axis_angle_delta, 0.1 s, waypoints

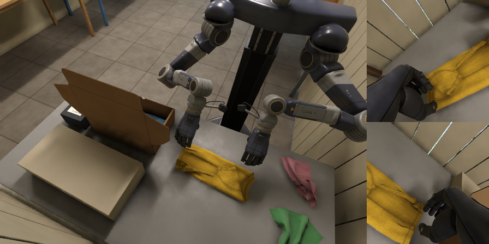R 486 -147 901, -1 0 -100, 100 -1 -1, 24, tips 15 27 124, 21 67 125, 4 66 125, -13 67 122, -28 69 109. L 457 87 901, 0 0 -100, -100 1 0, 25, tips 15 -27 124, 21 -66 125, 4 -67 125, -12 -66 122, -27 -69 109. Base. Camera 912 -22 1642, -55 -21 -81, -40 92 4

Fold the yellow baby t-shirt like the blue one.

right position: 2.6 1.1 -1.8; rotation: -0.01 1.00 0.00 7.0; gripper: 2.7; thumb: 0.0 -0.1 0.0; index: 0.0 0.1 0.0; middle: 0.0 0.2 0.0; ring: 0.0 0.0 -0.1; little: 0.0 0.1 0.0
left position: 0.0 0.0 0.1; rotation: 0.03 0.55 0.83 0.4; gripper: 2.5; thumb: 0.0 0.1 0.0; index: 0.0 0.0 0.0; middle: 0.0 0.0 0.0; ring: 0.0 0.0 0.0; little: 0.0 0.1 0.0
base: 0.0 0.1 0.0
